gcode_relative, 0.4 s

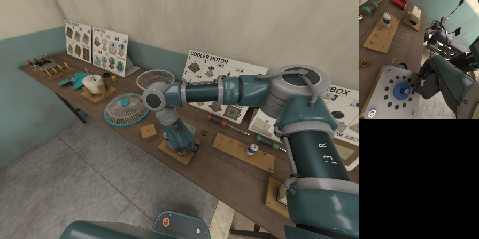R 371 54 117, 10 5 -99, -58 -81 -10, 3, tips 18 34 106, 18 60 108, 6 43 74, -10 41 66, -22 39 60. Base. Camera 129 15 554, 63 13 -76, 20 -98 0

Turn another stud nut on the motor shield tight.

G91 G1 X0.1 Y0.3 Z-0.2 A2.0 B1.2 C-17.3 S0.3
M100 (thumb) 0.1 -0.2 1.1
M100 (index) 0.0 2.6 0.4
